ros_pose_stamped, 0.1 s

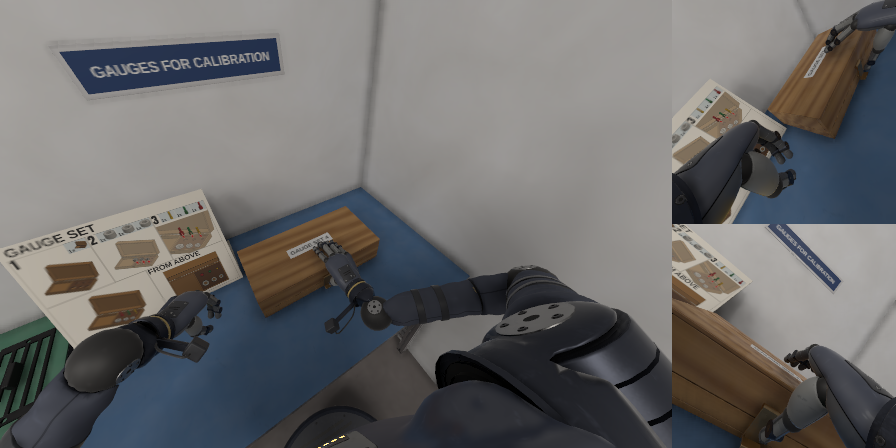R 489 -181 81, 71 7 -70, 69 7 72, 96, tips 15 -10 123, 21 105 124, 4 106 126, -12 107 121, -28 105 102. L 440 126 122, 9 -4 -99, -87 48 -10, 14, tips 15 -32 124, 24 -61 125, 6 -61 125, -10 -40 66, -21 -39 60. Base. Camera 124 -37 644, 64 -32 -70, -45 -89 0
right_pose: {position: {x: 0.4885, y: -0.1815, z: 0.0813}, orientation: {x: 0.617, y: 0.684, z: 0.288, w: 0.261}}
right_gripper: {position: 0.0960}
right_thumb: {thumb_x: 0.0148, thumb_y: -0.0104, thumb_z: 0.1234}
right_index: {index_x: 0.0210, index_y: 0.1050, index_z: 0.1245}
right_middle: {middle_x: 0.0042, middle_y: 0.1061, middle_z: 0.1257}
right_ring: {ring_x: -0.0123, ring_y: 0.1071, ring_z: 0.1214}
right_little: {little_x: -0.0285, little_y: 0.1047, little_z: 0.1020}
left_pose: {position: {x: 0.4404, y: 0.1263, z: 0.1225}, orientation: {x: -0.509, y: 0.859, z: -0.042, w: 0.028}}
left_gripper: {position: 0.0139}
left_thumb: {thumb_x: 0.0152, thumb_y: -0.0322, thumb_z: 0.1241}
left_index: {index_x: 0.0236, index_y: -0.0613, index_z: 0.1252}
left_middle: {middle_x: 0.0064, middle_y: -0.0610, middle_z: 0.1250}
left_ring: {ring_x: -0.0098, ring_y: -0.0402, ring_z: 0.0663}
left_little: {little_x: -0.0213, little_y: -0.0394, little_z: 0.0598}
base: {forward: 0.0000, left: 0.0000, turn_left: 0.000}

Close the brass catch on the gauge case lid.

right_pose: {position: {x: 0.4692, y: -0.1863, z: 0.1030}, orientation: {x: 0.617, y: 0.689, z: 0.283, w: 0.253}}
right_thumb: {thumb_x: 0.0153, thumb_y: -0.0111, thumb_z: 0.1240}
right_index: {index_x: 0.0211, index_y: 0.1061, index_z: 0.1240}
right_middle: {middle_x: 0.0041, middle_y: 0.1062, middle_z: 0.1255}
right_ring: {ring_x: -0.0123, ring_y: 0.1072, ring_z: 0.1213}
right_little: {little_x: -0.0286, little_y: 0.1049, little_z: 0.1023}
left_pose: {position: {x: 0.4401, y: 0.1263, z: 0.1227}, orientation: {x: -0.509, y: 0.859, z: -0.042, w: 0.028}}
left_gripper: {position: 0.0136}
left_thumb: {thumb_x: 0.0152, thumb_y: -0.0321, thumb_z: 0.1239}
left_index: {index_x: 0.0236, index_y: -0.0615, index_z: 0.1252}
left_middle: {middle_x: 0.0064, middle_y: -0.0611, middle_z: 0.1250}
left_ring: {ring_x: -0.0098, ring_y: -0.0402, ring_z: 0.0669}
left_little: {little_x: -0.0206, little_y: -0.0394, little_z: 0.0595}
